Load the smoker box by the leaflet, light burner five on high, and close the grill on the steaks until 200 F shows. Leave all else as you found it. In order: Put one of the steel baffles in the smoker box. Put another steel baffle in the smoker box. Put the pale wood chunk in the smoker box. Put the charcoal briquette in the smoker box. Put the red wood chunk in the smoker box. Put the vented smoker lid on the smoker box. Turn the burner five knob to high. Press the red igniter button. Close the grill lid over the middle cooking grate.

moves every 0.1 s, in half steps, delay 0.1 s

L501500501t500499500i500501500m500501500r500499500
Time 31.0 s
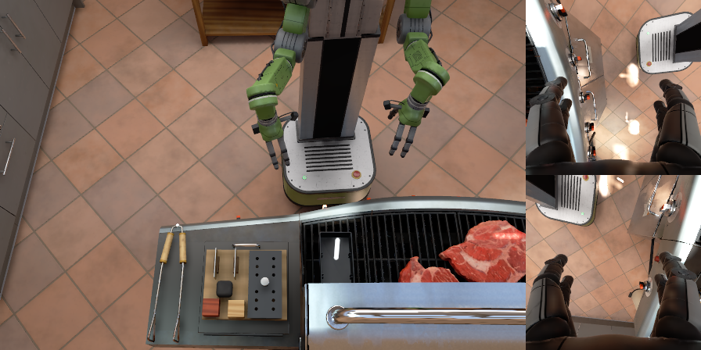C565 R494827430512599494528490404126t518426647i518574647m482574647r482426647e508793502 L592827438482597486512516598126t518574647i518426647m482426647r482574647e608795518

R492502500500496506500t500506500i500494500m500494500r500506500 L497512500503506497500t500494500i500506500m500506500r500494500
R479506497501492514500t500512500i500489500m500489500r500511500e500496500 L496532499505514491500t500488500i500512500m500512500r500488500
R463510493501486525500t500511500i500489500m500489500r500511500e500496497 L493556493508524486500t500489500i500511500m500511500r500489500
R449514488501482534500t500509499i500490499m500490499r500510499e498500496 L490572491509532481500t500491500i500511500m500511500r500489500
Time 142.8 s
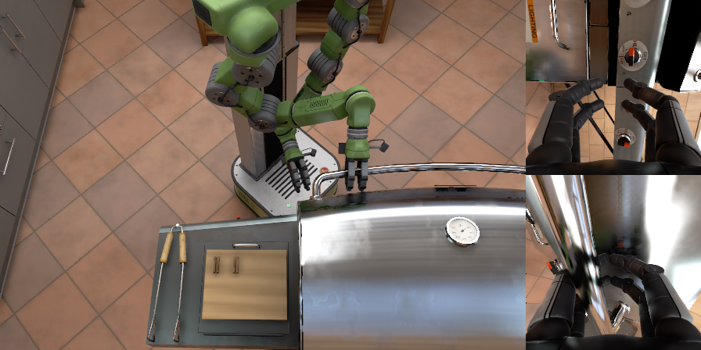C565 R554823388498564424500424436000t518488646i518503643m482503643r482489645e485812451 L518889421524501403501400499028t519522646i518478647m482478646r482521647e538826510

R499566510514500497500
R499540510r500506499
R499520510511500497500t500505498i500502501m500501500r500504499
R500502511511498497500t500505498i500503501m500502500r500504499
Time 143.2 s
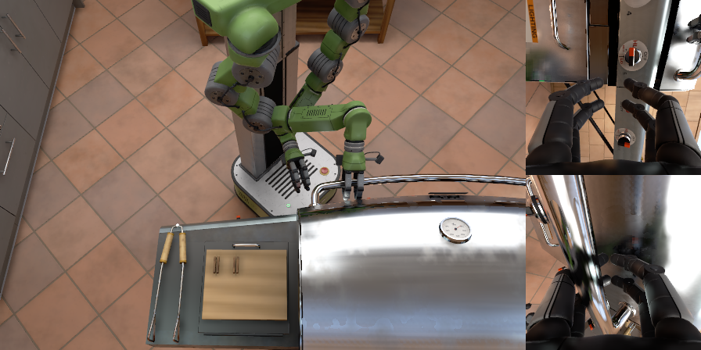C565 R553838387498566425500425434003t518486647i518504644m482504644r482489646e482814452 L518889421524501403501400499028t519522646i518478647m482478646r482521647e538826510

R500496511i500504501m500503501r500503499
R502492510i500502500m500501500
R502492507510500495500t500510497i500497499m500497499r500509497
R502492507t500513495i500492496m500493496r500513495
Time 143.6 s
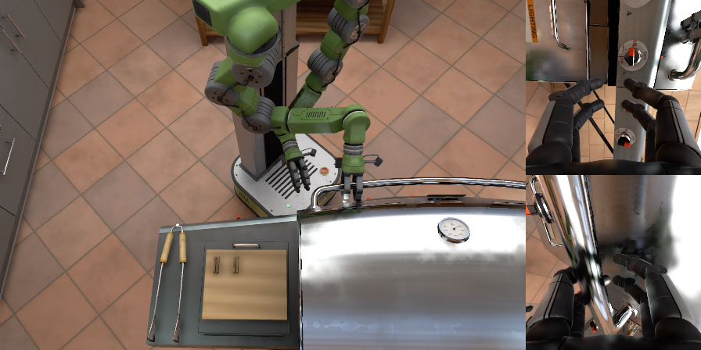C565 R553841388498568426500426432007t518484647i518506644m482505644r482488646e481815452 L518889421524501403501400500028t519522646i518478647m482478646r482521647e538826510

R502494507t500514495i500491496m500492496r500514494
R502498507t500511496i500495498m500494498r500510496
R502502507t500508497i500500501m500496499r500508497
R502504510t500506498i500502501m500498499r500505498
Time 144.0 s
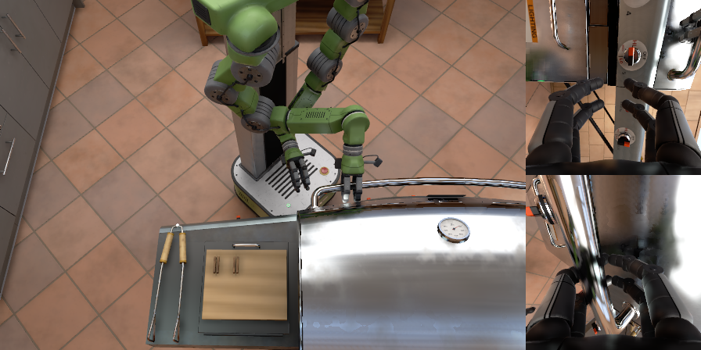C565 R553842388499568427499427432000t518489646i518501642m482504644r482492645e481815452 L518889421524500403501400500028t519522646i518478647m482478646r482521647e538826510

R501504514t500504499i500504502m500501500r500503499
R499504513506500500500t500502500i500505502m500502501r500501500
Rt500498501i500509504m500507503r500496502
hold
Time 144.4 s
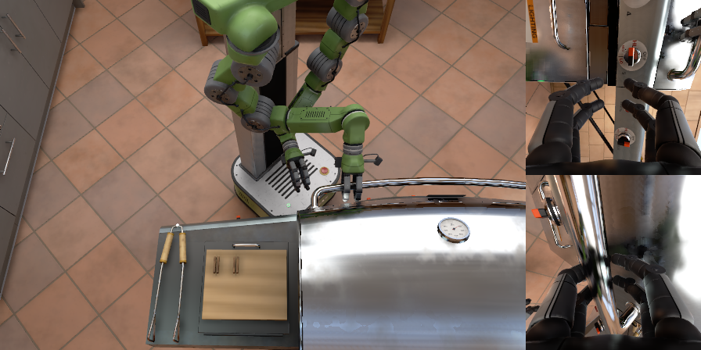C565 R554843390500570429499429430002t518490646i518507645m482507645r482491645e481815452 L518889422524500403501400500028t519522646i518478647m482478646r482521647e538826510

Rt500497501
Rt500499500
Rt500499500i500502500m500502500r500499500
Rt500494500i500507500m500507500r500494500
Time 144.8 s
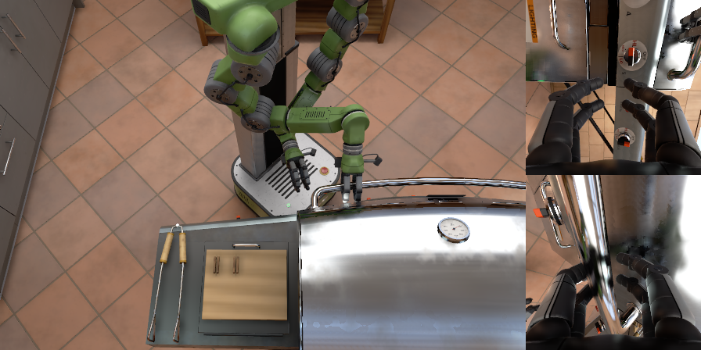C565 R553843390500571429499429429009t518487647i518512647m482511647r482488647e481815452 L518889422524500403501400500028t519522646i518478647m482478646r482521647e538826510

Rt500489500i500512500m500513500r500488500
Rt500485500i500516500m500516500r500484500
Rt500485500i500516500m500517500r500483500
hold
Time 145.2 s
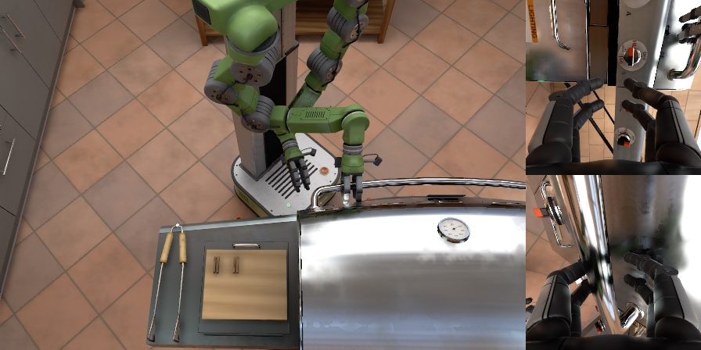C565 R553843390500571429499429429038t518471647i518525646m482528647r482472647e481815452 L518889422524500403501400500028t519522646i518478647m482478646r482521647e538826510

Rt500495500i500511500r500494500
Ri500511501
R501498499i500511501
Ri500512501 L500500500
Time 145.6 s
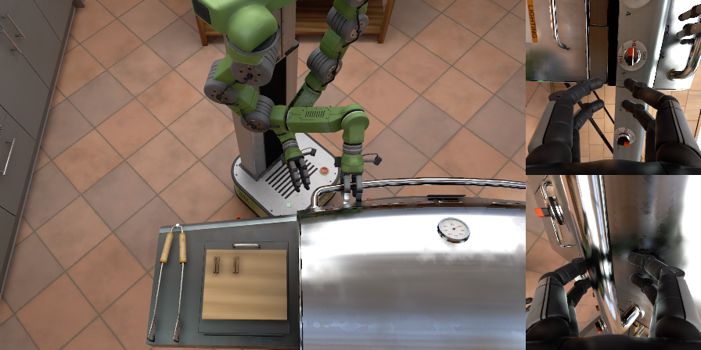C565 R553843390500571429499429429046t518466647i518529646m482534647r482467647e481815452 L518889422524500403501400500028t519522646i518478647m482478646r482521647e538826510

Ri500512501
R500492506i500513501
R501486520i500514501
R500482530
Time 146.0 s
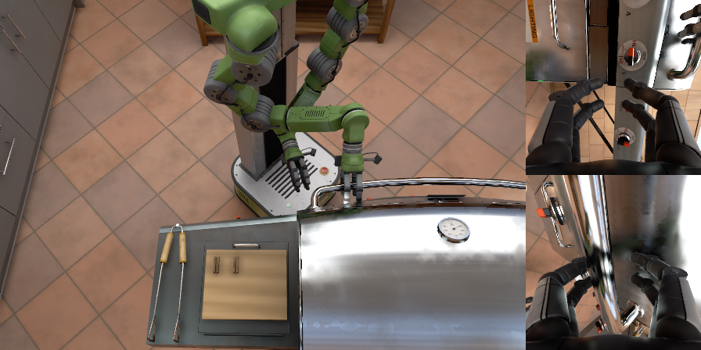C565 R554842392500571429499429429056t518466647i518538646m482534647r482466647e480814452 L518889422524500403501400500028t519522646i518478647m482478646r482521647e538826510

R500478535i500501501
R505472542i500494500
R509462549i500492500
R523460549
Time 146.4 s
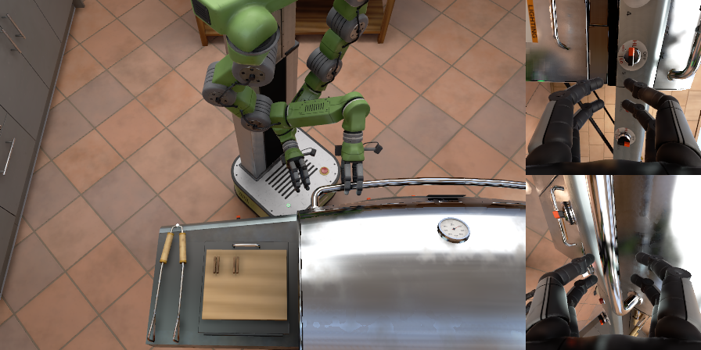C565 R554836400500571429499429429055t518466647i518537647m482534647r482466647e481813452 L518889421524500403501400500028t519522646i518478647m482478646r482521647e538826510

R540462542
R550466538
R554466536
R552466535
